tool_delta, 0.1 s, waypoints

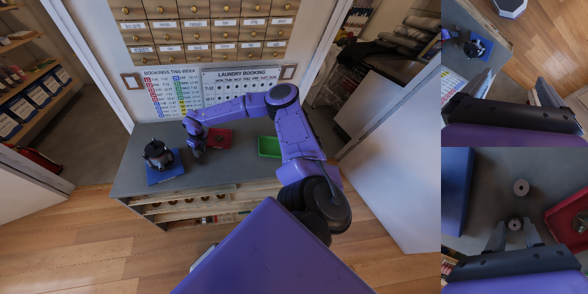R -108 604 465, 0 100 0, 54 0 84, 38. L -445 146 189, 0 100 0, -77 0 -64, 94. Base. Head -40 50. Camera 629, 0 77 64, 100 0 0

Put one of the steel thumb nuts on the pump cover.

R500500508500500501500 L500500500 B500500500 E500500
